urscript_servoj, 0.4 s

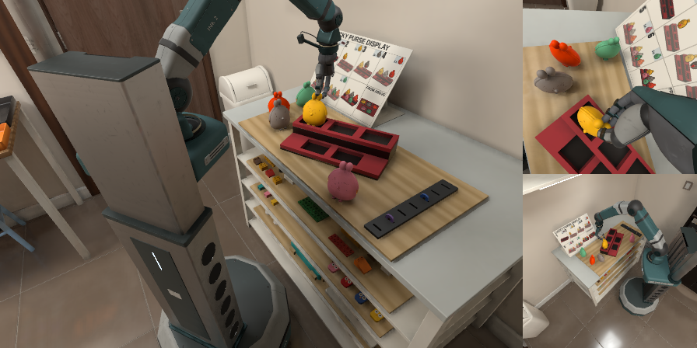R joints 26 42 85 53 -24, 528 -233 973, -60 3 -80, 80 -4 -60, 13, tips 16 32 124, 21 59 125, 4 62 125. Torso joints 681. Base. Camera -439 -507 1440, 67 38 -63, 42 -90 -9
servoj([0.4618, 0.7287, 1.4902, 0.9211, -0.4122])
rq_move(220)
set_thumb([0.016, 0.032, 0.124])
set_index([0.021, 0.059, 0.125])
set_middle([0.004, 0.062, 0.125])
set_torso([0.681])
set_base([0.000, 0.000, 0.0000])

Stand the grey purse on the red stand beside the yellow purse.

servoj([0.4640, 0.7214, 1.5008, 0.9176, -0.4143])
rq_move(134)
set_thumb([0.016, 0.016, 0.124])
set_index([0.021, 0.077, 0.125])
set_middle([0.004, 0.078, 0.125])
set_base([0.000, 0.000, -0.0003])
